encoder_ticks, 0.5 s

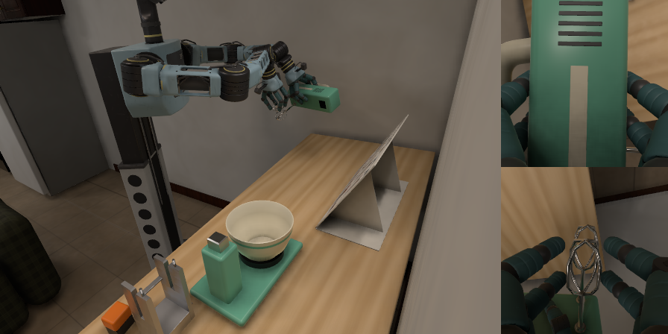R joints 81 1 -81 82 -110 84 121, 478 123 264, 21 20 -96, -74 67 -3, 33, tips 19 -25 130, 19 25 130, -19 24 130, -19 -26 130. L joints 79 48 -79 100 -119 66 -86, 613 171 286, 56 -15 -82, -67 -66 -34, 64, tips 18 36 129, 19 -45 131, -19 -45 131, -19 36 131. Torso joints 772. Base. Camera 459 -1097 625, -8 88 -47, 100 5 -8
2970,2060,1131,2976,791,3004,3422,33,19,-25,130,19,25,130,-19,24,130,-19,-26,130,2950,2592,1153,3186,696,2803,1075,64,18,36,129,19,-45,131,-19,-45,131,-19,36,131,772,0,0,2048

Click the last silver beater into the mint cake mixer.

3009,2081,1170,3021,828,3056,3438,61,19,-40,131,19,40,131,-19,40,131,-19,-40,131,2951,2595,1154,3193,693,2804,1080,49,19,-5,113,21,23,95,-17,23,95,-17,-23,96,772,0,0,2048
